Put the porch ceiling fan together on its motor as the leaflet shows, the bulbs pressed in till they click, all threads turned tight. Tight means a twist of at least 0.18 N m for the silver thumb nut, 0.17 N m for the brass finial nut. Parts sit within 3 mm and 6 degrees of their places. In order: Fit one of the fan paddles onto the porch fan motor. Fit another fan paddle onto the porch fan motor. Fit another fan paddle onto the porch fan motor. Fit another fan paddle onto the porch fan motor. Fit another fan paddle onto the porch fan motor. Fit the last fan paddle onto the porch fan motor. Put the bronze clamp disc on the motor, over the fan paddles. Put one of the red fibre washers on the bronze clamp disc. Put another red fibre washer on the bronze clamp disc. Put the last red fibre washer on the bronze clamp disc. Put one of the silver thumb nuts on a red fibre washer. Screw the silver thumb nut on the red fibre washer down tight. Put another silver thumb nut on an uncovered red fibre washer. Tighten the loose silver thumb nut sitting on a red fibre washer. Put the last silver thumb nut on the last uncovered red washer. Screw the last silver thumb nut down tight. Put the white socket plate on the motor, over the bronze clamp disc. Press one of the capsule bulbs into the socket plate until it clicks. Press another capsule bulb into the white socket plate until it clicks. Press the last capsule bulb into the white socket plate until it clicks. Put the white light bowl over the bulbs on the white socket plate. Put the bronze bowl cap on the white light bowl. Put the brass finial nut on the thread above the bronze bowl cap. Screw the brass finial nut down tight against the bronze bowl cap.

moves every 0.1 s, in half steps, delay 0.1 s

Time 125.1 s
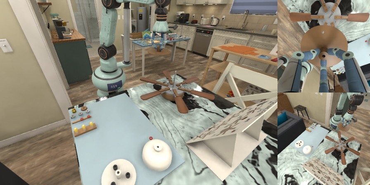C535 R532559456500600500452500413022t500481646i517509645m484509645e457495498

B501516499
B501523499
R507500504500500500500 B501525499
B501521500
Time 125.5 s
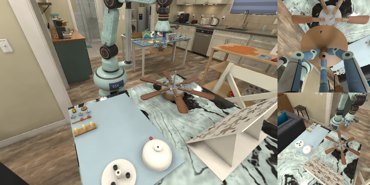C535 R537559459500600500451500413022t500481646i517509645m484509645e462495501

B501514500
R495498495
hold
hold
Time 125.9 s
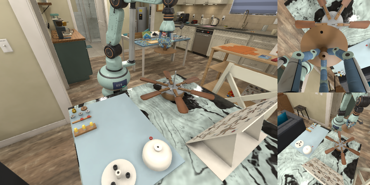C535 R544559462500600500451500413022t500481646i517508645m484509645e467495504

hold
hold
hold
Rt501516492i481489489m515489491
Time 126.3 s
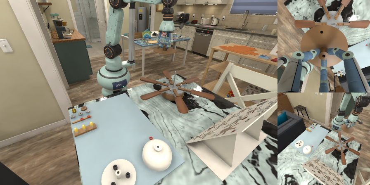C535 R543559462500600500451500413022t500481646i517508645m484509645e467495504

hold
hold
R512518514
R523540527
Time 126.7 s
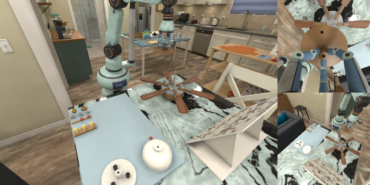C535 R543559462500600500451500413022t500481646i517509645m484509645e467495504

R535558539
R540566545
R540572545
R533568539
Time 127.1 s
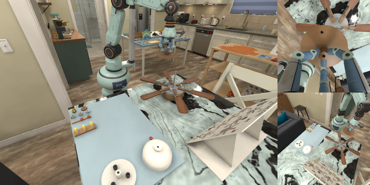C535 R550571470500600500451500413022t500481646i517509645m484509645e472496504

R521558526
R509544512
R503522503
hold
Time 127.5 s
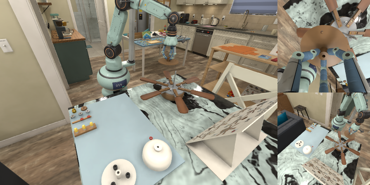C535 R555584475500600500451499413022t500481646i517509645m484509645e477498503

hold
hold
R504500483502502500500
R509500463502504500500
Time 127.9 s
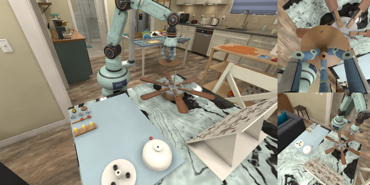C535 R555585475500600500451500413022t500481646i517509645m484509645e477498503

R515500447500506500500
R517500438500506500500
R518500433501506498500
R518500432501506498500
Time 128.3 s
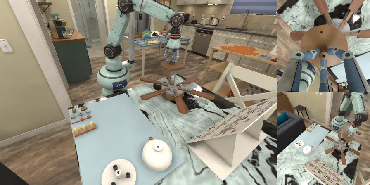C535 R559585463500600501448501415022t500481646i517509645m484509645e481501499

R518500432500506498500
R517500436500506498500
R513506453500506500500
R509510471
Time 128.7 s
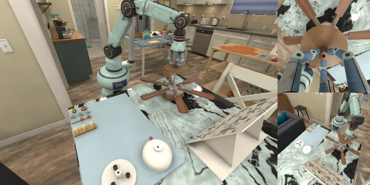C535 R562586449502600502443503418022t500481646i517509645m484509645e487507492

R503506487
hold
hold
hold
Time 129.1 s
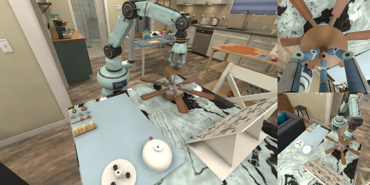C535 R563587446501600502443502418022t500481646i517509645m484509645e490509489

R500506500
R500512500
R500512500
R500508500
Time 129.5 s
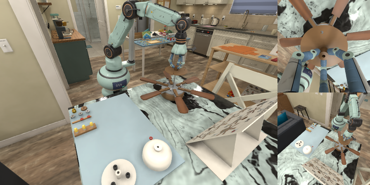C535 R563589446501600502443502418022t500481646i517509645m484509645e490509489

R500508500
R498508500
Rt501516492i481490489m515489491
R500500500
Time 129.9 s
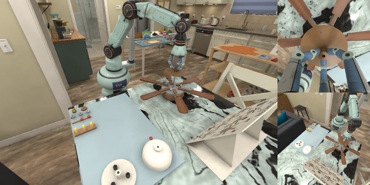C535 R563591446501600502443502418022t500481646i517509645m484509645e490510489

hold
hold
R500518500
R500542500
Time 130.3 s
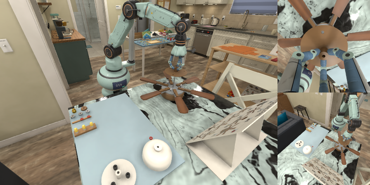C535 R563591446502600502443502418022t500481646i517510645m484508645e490510489

R500562500
R500574500t501515493i483488490
R500570500
R500562500
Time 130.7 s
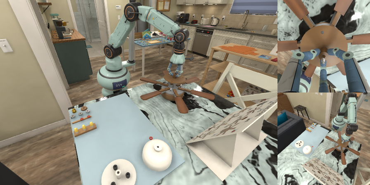C535 R563605446501600502443502418022t500481646i517509645m483508645e492512487

R498546500t501516492
R498526500
R500510500
hold
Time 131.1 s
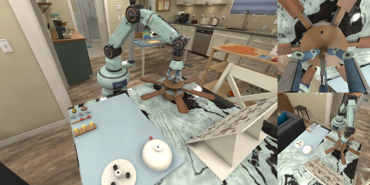C535 R563614446501600502443502418022t500481646i517509645m484508645e495515486

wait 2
R500500500
R500504502500498500500
R500506502
R500506500
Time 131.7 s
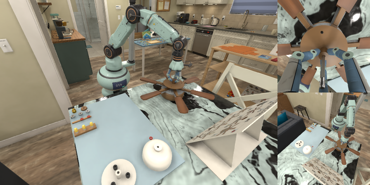C535 R563615446501600502443502418022t500481646i517509645m484508645e495515485

R500508500
R500508500
R500508500
R500508500t501516492m516491491
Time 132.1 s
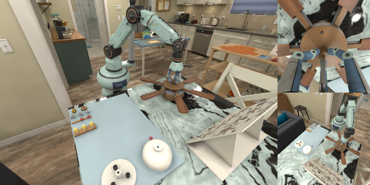C535 R563617446501600502444502417022t500481646i517509645m484508645e496516485

hold
hold
hold
R498500500t500508497i491494496m508495496
Rt500499500i499500500m500499500
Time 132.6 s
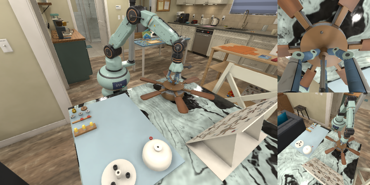C535 R563618446501600502444502417022t500481646i517509645m484509645e496516485

R500500500t500498500i502501500m498501500
Rt500497500i503502500m497502500
Ri502501499
Rt500498500m498502500
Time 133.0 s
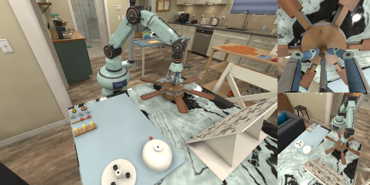C535 R563618446501600502444502417026t500478646i519510646m482510645e496516485

Rt500498500i502501500m497502500
Rt500498500i502502501m497502501
hold
Rt500498501
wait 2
R500488500t500501500
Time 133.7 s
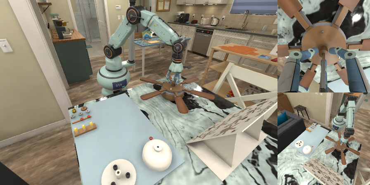C535 R563618446501600502444502417035t500474647i522512646m478513646e496516485

R500474500
R500448500498500500500
R500424500
R498412500
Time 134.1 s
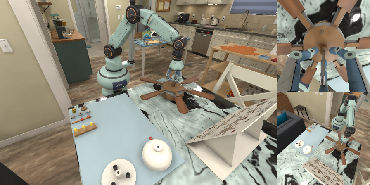C535 R563612446501600501444502417035t500475647i522513646m478513646e494514486

R494408500499502502500
R475410492499510502500
R452418481500518502500
R422440470500530502500
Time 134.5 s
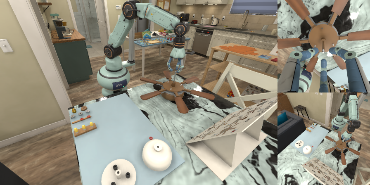C535 R561592446501600500441500419035t500475647i522513646m478513646e489509490

R399464462500540502500
R391476460500542500500
R390478458500542500500
R390480458500542502500
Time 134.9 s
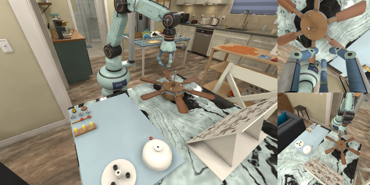C535 R541582438501600500421501438035t500475647i522513646m478513646e475501492

R388482456500544502500
R388480456500544502500
R388480458500544502500
R388480458500544502500
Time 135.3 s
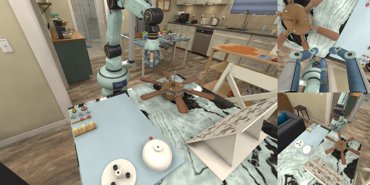C535 R516578429501600500406501467035t500475647i522513646m478513646e463496495

R386480457499544502500
R388482456499542502500
R388480456500542502500
R388480456500544502500
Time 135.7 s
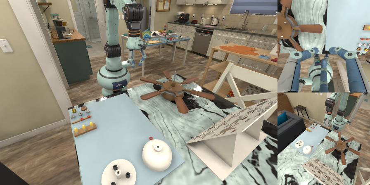C535 R491573420501600500400501500034t500475647i522513646m478513646e456494498

R388480458500544502500
R388482458500542502500
R388482456499542502500
R388482456499544504500
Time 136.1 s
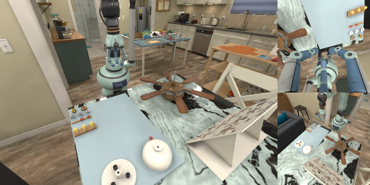C535 R467569411501600501405501532034t500475647i522513646m478513646e452494496

R388480456500544502500
R388482456500542502500
R386482457500544502500
R388482458499544502500
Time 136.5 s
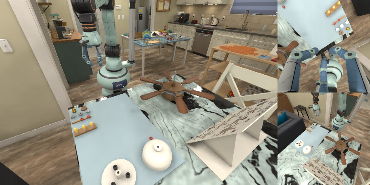C535 R442564402501600500421500562034t500475647i522513646m478513646e448497488

R391482460499540502500
R409486466500534502500
R431490472500528502500
R461494485
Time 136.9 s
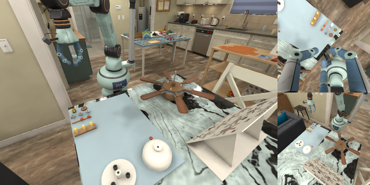C535 R419560394501600500444500583035t500475647i522513646m478513646e440502478

hold
hold
R502500500500502500500
hold
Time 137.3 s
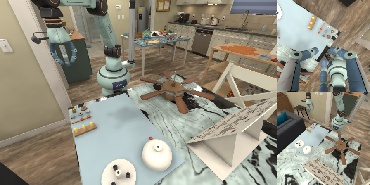C535 R414559392500600500449500586035t500475647i522513646m478513646e437503475

hold
R501528496
R499560490
R500586484
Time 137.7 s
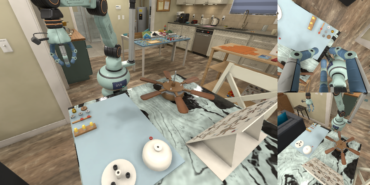C535 R414562392500600500450500586035t500475647i522513646m478513646e437504474

R499602480
R499608480
R499610480
R499610480
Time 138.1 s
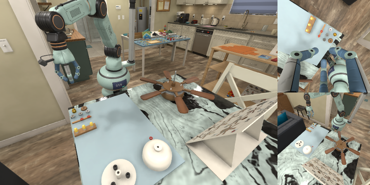C535 R414583388500600501450499586035t500475647i522513646m478513646e437507469

R499610480
R499606480
R499606482m501500500
R500600485
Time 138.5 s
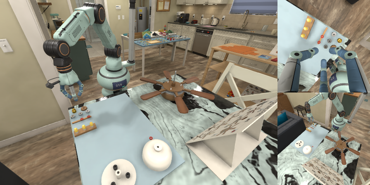C535 R414607383500600501450499586035t500475647i522513646m478513646e435514461

R499592490
R499572496
R500552498
R500526500
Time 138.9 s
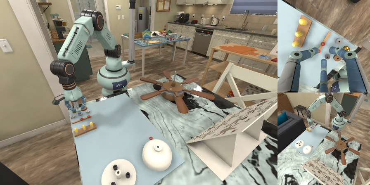C535 R414627381500600501449499586034t500475647i522513646m479513646e434522453

hold
R500500500
hold
R500504500
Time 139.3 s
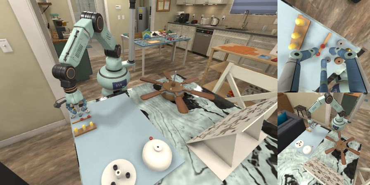C535 R414630381500600500449500586034t500475647i522513646m479513646e433523452

R500520500
R500538498500498500500
R500546498
R500542498
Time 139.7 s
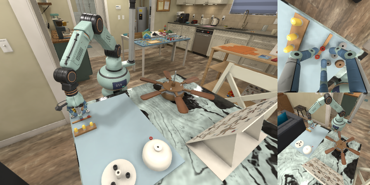C535 R414636380500600500449500586034t500475647i522513646m479513646e433525450

R500532500
R502522500
R502512501
hold
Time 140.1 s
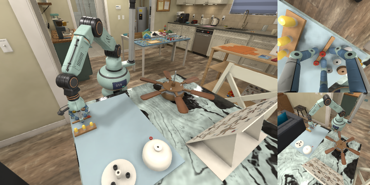C535 R414643380500600500449500586034t500475647i522513646m479513646e432529448

Rm499500500
hold
Rt500505500i496498501m503498501
Ri496498500
Rt500505500i496498500m504498500
Rt500505500i495497500m505497500
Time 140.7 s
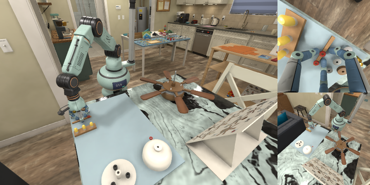C535 R414642381500600500449500586029t500479647i520511647m480512647e432529448

Rt500505500i496497500m505497500
Rt500505500i496497500m505497500
Rt500505500i495497500m505497500
Rt500500499i495498500m505497500
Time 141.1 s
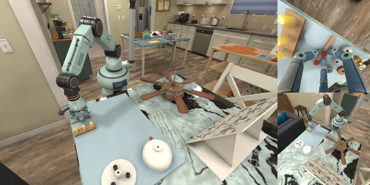C535 R414642381500600500449500586018t500484647i515508647m485509647e432529448

Ri495497500m505497500
Rt500503499i497499499m503498499
Rt500507498i494497496m506497496
R500504498t500509497i492496495m508496495
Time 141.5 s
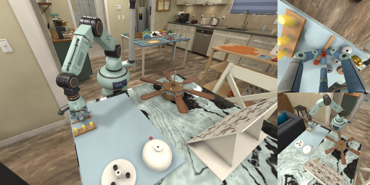C535 R414642381500600500449500586015t500484646i513507648m487507648e432529448

hold
Rt500506497i493495496m507495496
Rt500506498
hold
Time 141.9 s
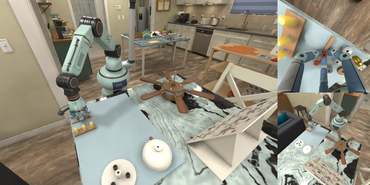C535 R414642380500600500449500586013t500486646i513508647m488508647e432529448

hold
R498490500
R500474502
R514448505500496500500
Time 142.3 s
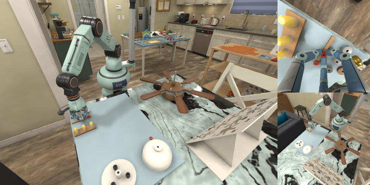C535 R414642380500600500449500586013t500486647i513507647m488507646e432529448

R534428512500492500500
R567432526500484500500
R592448538500478500500
R608458543500474500500
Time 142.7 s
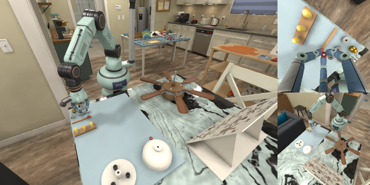C535 R421629384500600500443500582013t500486647i513507647m488506646e437519455

R610464544502472500500i493494496m507498497
R613466546502472500500
R613464546502474500500
R613464546502474500500
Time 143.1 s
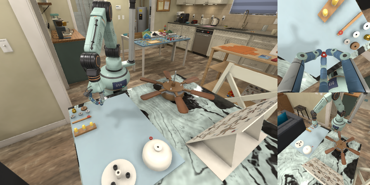C535 R445620393500600499427500569013t500486647i513507647m488507646e449510466

R611466546502472500500
R613466546501472498500
R613464546501472498500
R610466544502474500500
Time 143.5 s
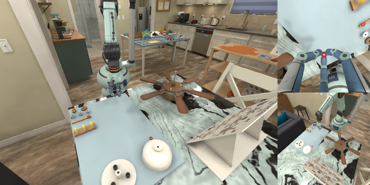C535 R470612403500600500415500552013t500486647i513507647m488507646e457504476

R612466544502474500500
R613466546501474498500
R613464546500472498500
R613464546500472498500
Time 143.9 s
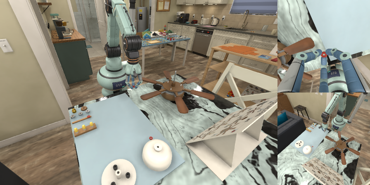C535 R495605413499600500406499534013t500486647i513507647m488507646e463501483

R613466546501472498500
R613466546502472500500
R610466544502474500500
R613466546501474498500
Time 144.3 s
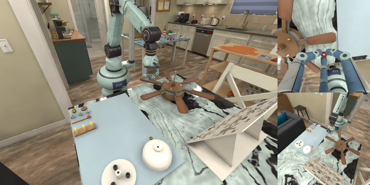C535 R519597423499600499401499513013t500486647i513507647m488507646e470501487

R611468546501474498500
R611472546502472500500t500507497i492496496m506496497
R615474547501472498500
R615482547500472498500
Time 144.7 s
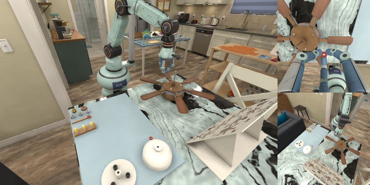C535 R544590433499600500400499492013t500486647i513507647m488507646e480505487

R613490547500472498500
R608508545501474498500
R596532537502478500500
R564560525500484500500
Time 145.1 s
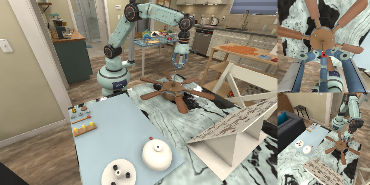C535 R569588443500600500404500472012t500486647i513508647m488507646e495514487

R532582512500492498500
R509590504
R500586500
R500572500i493494496m507498497
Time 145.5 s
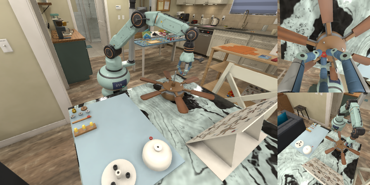C535 R578604447499600500407499464012t500486647i513508647m488507646e504522486

R500558500
R500530500
hold
R498500500
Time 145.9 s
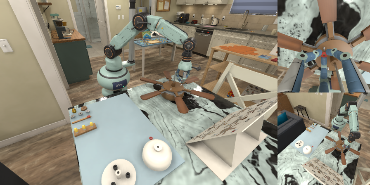C535 R578616447500600500407500464013t500486647i513507647m488507646e506525485

hold
R500502500
R500510500
R501518498
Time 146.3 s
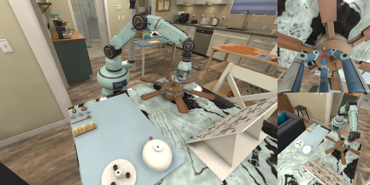C535 R578616447500600500407500464013t500486647i514507647m488508646e505525485

R501522498
R502522500
R500518500
R500514500
